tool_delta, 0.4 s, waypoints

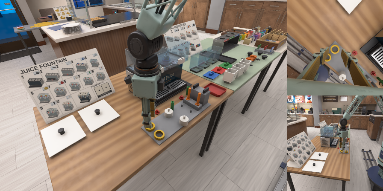R -3 482 458, 0 100 0, 27 0 96, 58. Base. Camera 558, -4 61 79, 100 6 0

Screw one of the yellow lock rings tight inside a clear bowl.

R500500541501500501500
